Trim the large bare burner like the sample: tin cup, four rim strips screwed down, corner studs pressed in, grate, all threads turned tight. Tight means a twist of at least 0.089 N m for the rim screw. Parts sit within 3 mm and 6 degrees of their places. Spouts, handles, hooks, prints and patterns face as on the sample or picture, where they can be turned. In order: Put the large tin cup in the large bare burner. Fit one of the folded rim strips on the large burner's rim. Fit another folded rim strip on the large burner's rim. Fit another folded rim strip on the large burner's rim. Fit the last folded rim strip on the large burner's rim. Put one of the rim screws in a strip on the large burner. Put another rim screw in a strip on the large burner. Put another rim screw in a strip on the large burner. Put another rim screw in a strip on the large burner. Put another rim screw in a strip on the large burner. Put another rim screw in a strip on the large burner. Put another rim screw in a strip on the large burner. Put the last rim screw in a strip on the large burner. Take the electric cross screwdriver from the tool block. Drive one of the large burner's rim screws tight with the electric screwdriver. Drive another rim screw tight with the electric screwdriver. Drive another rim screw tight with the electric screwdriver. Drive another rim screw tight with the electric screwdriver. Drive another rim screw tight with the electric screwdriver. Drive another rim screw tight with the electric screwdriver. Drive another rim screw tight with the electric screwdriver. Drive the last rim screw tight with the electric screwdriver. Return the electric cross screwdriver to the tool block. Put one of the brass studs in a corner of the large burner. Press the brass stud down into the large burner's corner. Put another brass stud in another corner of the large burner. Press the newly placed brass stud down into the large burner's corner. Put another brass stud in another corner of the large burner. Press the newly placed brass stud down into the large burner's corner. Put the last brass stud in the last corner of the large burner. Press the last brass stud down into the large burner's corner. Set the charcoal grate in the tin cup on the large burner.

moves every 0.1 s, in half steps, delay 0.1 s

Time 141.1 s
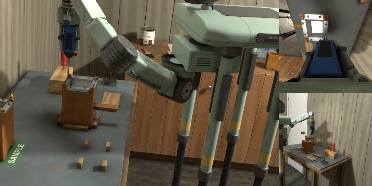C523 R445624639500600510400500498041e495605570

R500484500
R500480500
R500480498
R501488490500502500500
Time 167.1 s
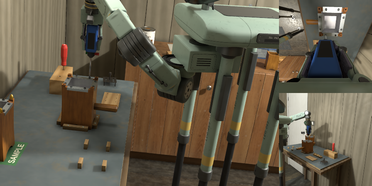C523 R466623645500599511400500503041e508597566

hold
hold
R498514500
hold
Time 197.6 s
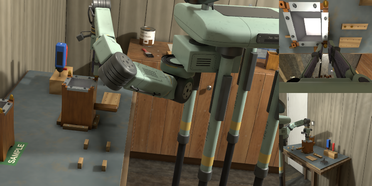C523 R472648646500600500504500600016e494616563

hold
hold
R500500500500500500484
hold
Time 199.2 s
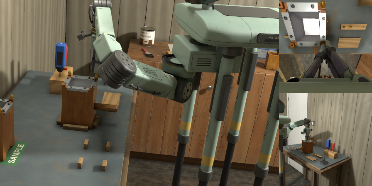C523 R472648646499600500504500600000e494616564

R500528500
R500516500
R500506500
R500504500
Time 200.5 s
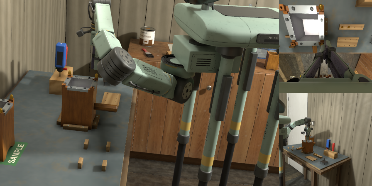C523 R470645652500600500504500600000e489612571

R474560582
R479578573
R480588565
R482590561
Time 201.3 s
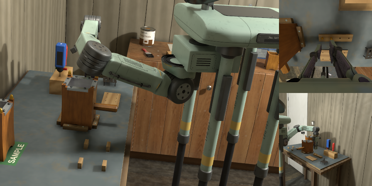C523 R461677681500600499504501600024e471621593

R494540519
R499520506
hold
hold
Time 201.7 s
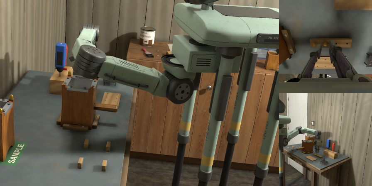C523 R460685685500600500504500600024e469623595

hold
hold
R500512498
R500524498
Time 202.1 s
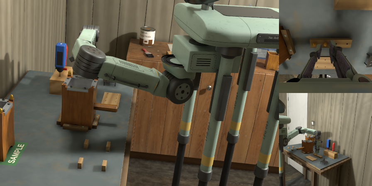C523 R460685684500600500504500600024e469623594

R500530498
R500528500
R500516500
R500506500
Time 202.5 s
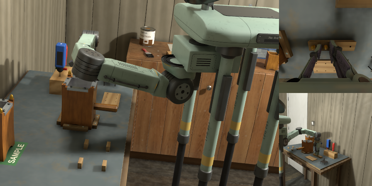C523 R460691684500600500504500600024e468626594

hold
R500500500500500500476
hold
hold
hold
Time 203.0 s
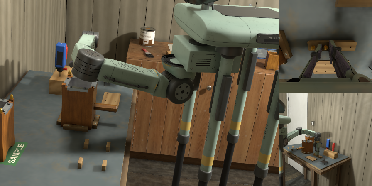C523 R460691684500600500504500600013e468626594

hold
hold
hold
hold
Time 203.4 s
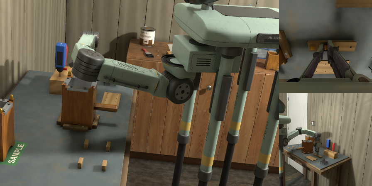C523 R460691684500600500504500600009e468626594

hold
hold
R500486500
R500470498
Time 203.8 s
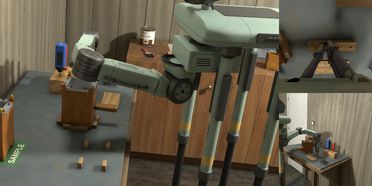C523 R460691684500600500504500600009e468625594

R496444488
R495424476
R491412459
R487412447
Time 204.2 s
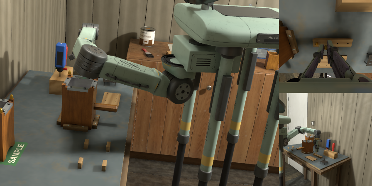C523 R459677681499600500504500600009e473619590

R484408441e533476458
R486410441
R487412443
R484412440
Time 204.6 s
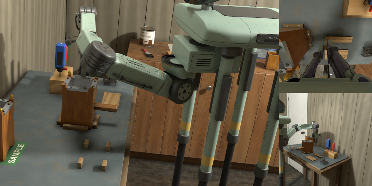C523 R456658668500600501504499600009e480613581

R483428432
R480446420
R478472408
R477492400
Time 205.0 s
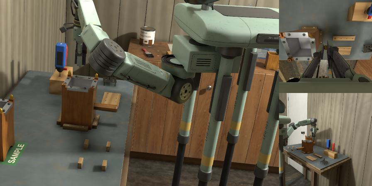C523 R453643653500600501504499600009e488612572

R474502392
R472504395e552506447
R475508400e552502453
R481512414
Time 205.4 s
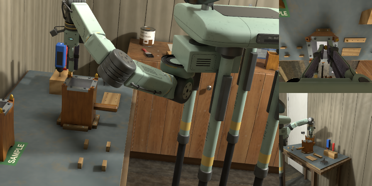C523 R447644630500600501504499600009e499615560

R486516439
R492518467
R496510488
hold
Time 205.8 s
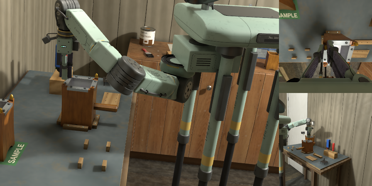C523 R445647619500600500504500600009e502618556

R500500500
hold
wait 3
R496506501
R494512501
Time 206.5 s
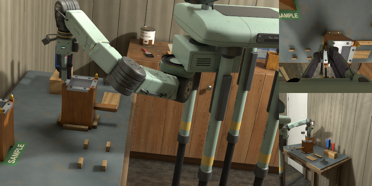C523 R445648619500600500504500600009e502618556

R496514501e504498499
R500512500e510490499
R500510500e512486498
R500510500e510486499
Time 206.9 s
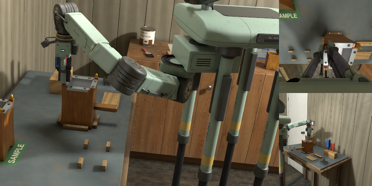C523 R444650619500600500504500600009e503617556

Re508492499
hold
hold
hold
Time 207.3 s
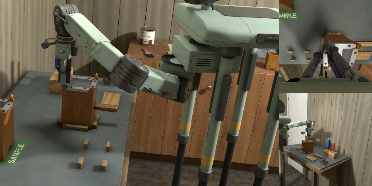C523 R444651619500600500504500600009e504616556

hold
R500502500500500500510
R500502500500500500507
hold
hold
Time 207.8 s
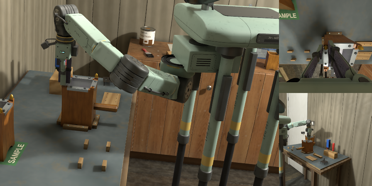C523 R444651619500600500504500600016e504616556

R500498500
R500488500
R500480500
R501482506
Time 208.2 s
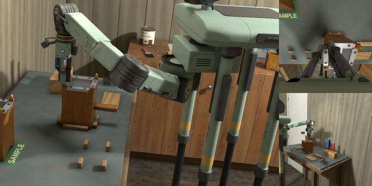C523 R444649619500600500504500600016e504615557

R500488512
R499494510
hold
R500500502
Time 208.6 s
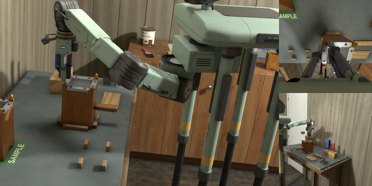C523 R444647620500600500504500600016e503614558

R500500502500500500484
hold
hold
hold
hold
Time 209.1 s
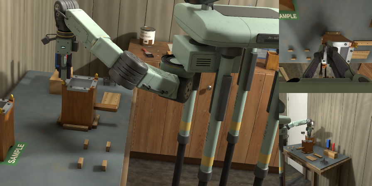C523 R444647621500600500504500600000e503614558

hold
R500502500
R500508500
R500512498
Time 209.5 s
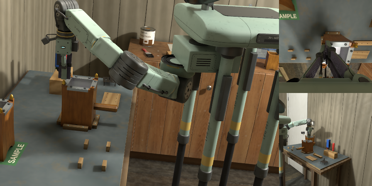C523 R444648621500600500504500600000e503614558

R500516498
R500522500
R500528500
R498532498
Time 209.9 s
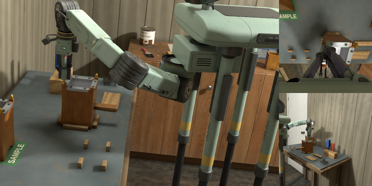C523 R444648621499600500504500600000e503614557

hold
R498524498
R498510498
R498504498
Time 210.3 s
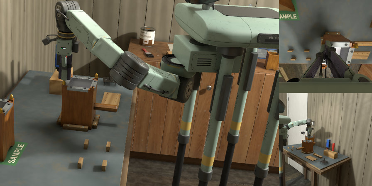C523 R444648621499600500504500600000e503614558

hold
R500504498
hold
hold
R500490500
